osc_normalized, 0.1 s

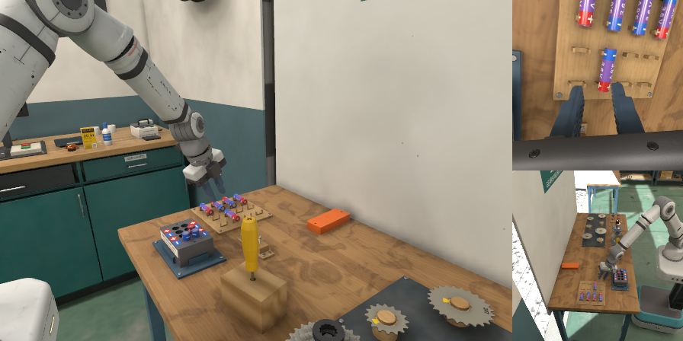R 560 385 106, 33 17 -93, 85 38 37, 28. Camera 319 -433 446, 39 87 -31, 91 -42 -3

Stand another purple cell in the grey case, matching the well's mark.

[0.109, 0.089, -0.030, 0.109, 0.143, -0.064, 0.50]
